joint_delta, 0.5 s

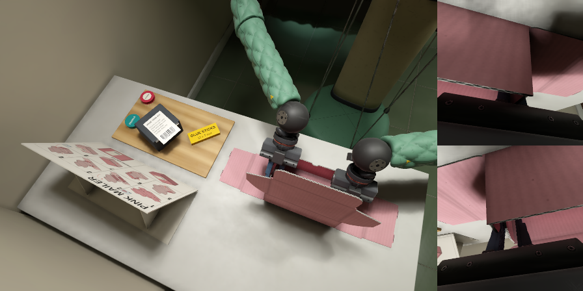R joints 32 33 -61 93 12 -56 52, 817 -128 851, 64 9 -76, -15 99 -1, 20. L joints 37 28 -67 90 18 -72 70, 781 86 819, 46 7 -89, -15 99 0, 2. Torso joints 931. Base. Camera 1110 -48 1671, -34 -31 -89, -53 84 -9

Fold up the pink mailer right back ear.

R522512506533571435474499 L496498498493489508504498 B500500500
